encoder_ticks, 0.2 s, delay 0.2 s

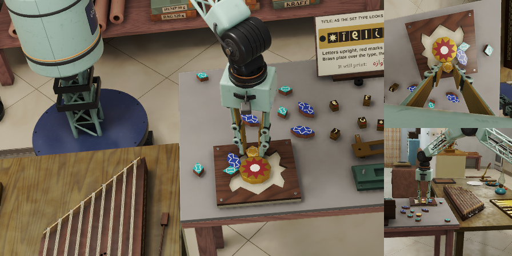R joints 52 60 65 0 55 56, 646 -780 44, 0 0 -100, -95 31 0, 37. Torso joints 149. Camera 600 -1916 1257, -6 71 -70, 99 -2 -11
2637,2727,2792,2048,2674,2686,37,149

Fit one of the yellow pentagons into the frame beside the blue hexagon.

2637,2727,2792,2048,2674,2686,52,149
